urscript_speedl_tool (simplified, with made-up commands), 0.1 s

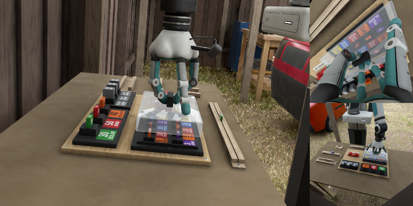R 50 198 783, 0 100 0, -100 0 4, 9, tips 0 -13 146, 97 -32 142, 7 10 145, -7 10 146, -89 -29 145. Base. Camera 1153, 2 26 96, 100 -8 0

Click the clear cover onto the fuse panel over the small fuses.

speedl(in_tool([-0.001, 0.002, 0.027, 0.00, 0.00, 0.00]), a=5)
rq_move(228)
set_thumb([0.000, 0.000, 0.000])
set_index([0.000, 0.000, 0.000])
set_middle([0.000, 0.000, 0.000])
set_ring([0.000, 0.000, 0.000])
set_little([0.000, 0.000, 0.000])
set_base([0.000, 0.000, 0.00])
